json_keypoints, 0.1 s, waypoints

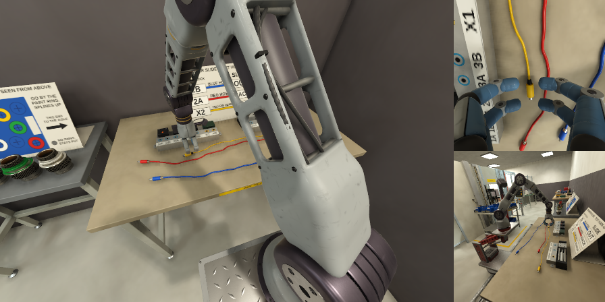R 805 176 45, 0 0 -100, -100 -6 0, 26, tips 18 -21 131, 18 21 130, -18 21 130, -18 -21 131. Base. Head -17 46. Camera 284 166 532, 67 -21 -72, -30 -95 0
{"arm": {"points": [805.1, 176.2, 165.5, 828.4, 177.5, 45.5, 782.2, 174.7, 45.4], "thumb": [18.4, -21.3, 130.6], "index": [18.4, 20.9, 130.5], "middle": [-18.4, 20.9, 130.5], "ring": [-18.4, -21.2, 130.6]}, "base": [0.0, 0.0, 0.000], "head": [-0.302, 0.800]}

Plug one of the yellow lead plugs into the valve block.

{"arm": {"points": [808.3, 169.9, 140.5, 831.2, 173.0, 20.5, 786.0, 166.6, 20.4], "thumb": [18.4, -21.4, 130.6], "index": [18.4, 21.4, 130.4], "middle": [-18.4, 21.4, 130.5], "ring": [-18.4, -21.1, 131.0]}, "base": [0.0, -0.3, -0.001], "head": [-0.303, 0.799]}
